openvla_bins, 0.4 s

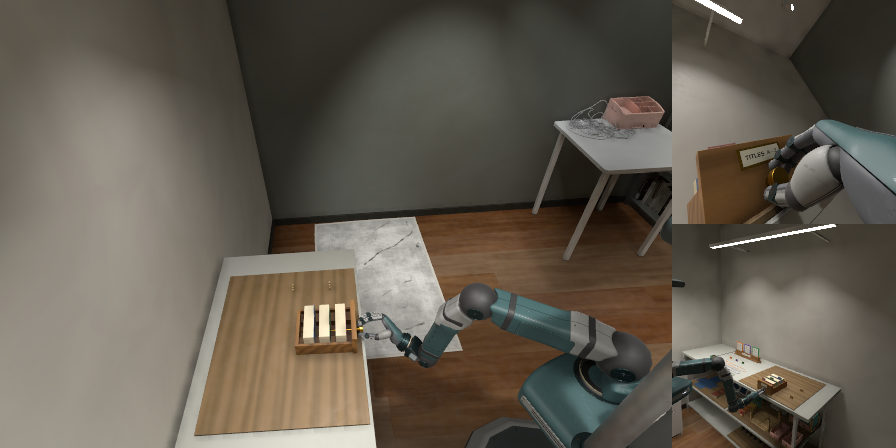R 87 353 1278, -99 12 -3, -12 -96 26, 17, tips 14 29 126, 27 59 126, 10 62 125. Base. Camera 1129, -5 -76 -64

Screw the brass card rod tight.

128 128 128 128 128 128 2 131 130 126 125 129 127 126 126 128 128 128 128
